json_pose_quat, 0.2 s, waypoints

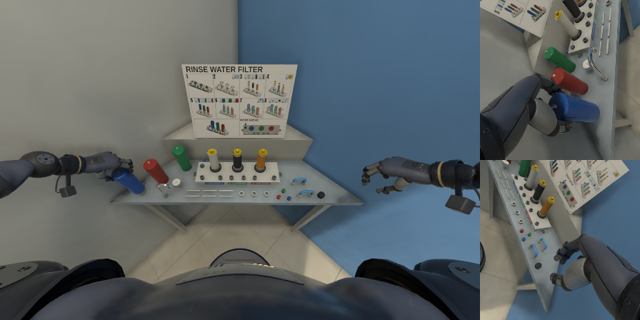R 343 -416 283, 0 0 -100, 79 61 0, 25, tips 15 27 125, 23 66 126, 7 67 126, -10 41 66, -21 39 60. L 444 477 177, 13 12 -98, -64 77 0, 50, tips 15 -13 124, 24 -79 125, 7 -79 125, -10 -43 56, -22 -41 51. Base. Head 0 55. Camera 123 1 736, 57 0 -82, 0 -100 0
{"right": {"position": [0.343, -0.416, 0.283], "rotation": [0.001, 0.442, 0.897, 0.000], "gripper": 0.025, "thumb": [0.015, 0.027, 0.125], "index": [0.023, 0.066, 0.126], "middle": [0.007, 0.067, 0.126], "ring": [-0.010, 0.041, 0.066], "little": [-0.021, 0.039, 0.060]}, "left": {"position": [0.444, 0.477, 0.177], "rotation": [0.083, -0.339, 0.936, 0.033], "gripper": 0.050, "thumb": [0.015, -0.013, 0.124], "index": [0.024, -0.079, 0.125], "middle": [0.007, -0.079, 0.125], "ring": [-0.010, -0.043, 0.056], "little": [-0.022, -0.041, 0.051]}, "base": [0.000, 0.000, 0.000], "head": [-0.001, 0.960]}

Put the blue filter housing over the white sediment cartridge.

{"right": {"position": [0.343, -0.417, 0.283], "index": [0.023, 0.067, 0.126]}, "left": {"position": [0.444, 0.477, 0.227], "gripper": 0.035, "thumb": [0.017, -0.036, 0.120], "index": [0.023, -0.067, 0.124], "middle": [0.006, -0.068, 0.122], "ring": [-0.010, -0.043, 0.055], "little": [-0.021, -0.041, 0.051]}}
